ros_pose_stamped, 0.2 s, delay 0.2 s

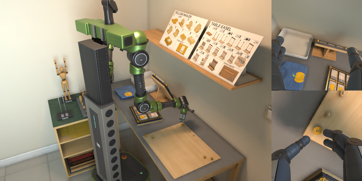R 483 -319 68, 0 0 -100, -92 -39 0, 27, tips 0 -22 145, 12 21 147, -12 21 147. L 475 323 516, 81 -18 -55, -14 -98 11, 126, tips 0 75 145, 12 -74 147, -12 -74 147. Base. Camera -790 -1274 1268, 54 67 -50, 77 -64 -3
right_pose: {position: {x: 0.4830, y: -0.3194, z: 0.0679}, orientation: {x: 0.834, y: -0.552, z: -0.003, w: 0.000}}
right_gripper: {position: 0.0267}
right_thumb: {thumb_x: 0.0000, thumb_y: -0.0225, thumb_z: 0.1452}
right_index: {index_x: 0.0115, index_y: 0.0213, index_z: 0.1469}
right_middle: {middle_x: -0.0115, middle_y: 0.0212, middle_z: 0.1466}
left_pose: {position: {x: 0.4745, y: 0.3232, z: 0.5161}, orientation: {x: 0.880, y: -0.038, z: 0.467, w: 0.083}}
left_gripper: {position: 0.1261}
left_thumb: {thumb_x: 0.0000, thumb_y: 0.0752, thumb_z: 0.1454}
left_index: {index_x: 0.0115, index_y: -0.0741, index_z: 0.1465}
left_middle: {middle_x: -0.0115, middle_y: -0.0741, middle_z: 0.1465}
base: {forward: 0.0000, left: 0.0000, turn_left: 0.000}

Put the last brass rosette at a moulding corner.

right_pose: {position: {x: 0.4830, y: -0.3182, z: 0.0534}, orientation: {x: 0.834, y: -0.552, z: 0.000, w: 0.001}}
right_gripper: {position: 0.0271}
right_thumb: {thumb_x: 0.0000, thumb_y: -0.0230, thumb_z: 0.1460}
right_index: {index_x: 0.0115, index_y: 0.0214, index_z: 0.1469}
right_middle: {middle_x: -0.0115, middle_y: 0.0209, middle_z: 0.1465}
left_pose: {position: {x: 0.4746, y: 0.3230, z: 0.5162}, orientation: {x: 0.879, y: -0.038, z: 0.467, w: 0.082}}
base: {forward: 0.0001, left: 0.0000, turn_left: 0.000}
